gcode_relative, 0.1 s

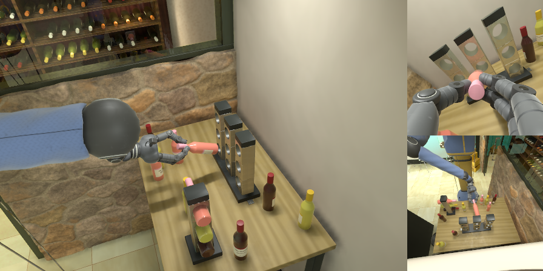R 840 108 235, 95 11 -30, -8 -82 -56, 10, tips 0 -16 176, 15 16 178, -15 17 176. Base. Camera 688 -830 1010, 20 77 -61, 95 -31 -8

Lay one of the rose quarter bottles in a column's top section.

G91 G1 X-0.3 Y1.1 Z1.9 A1.4 B-3.1 C-1.9 S0.0
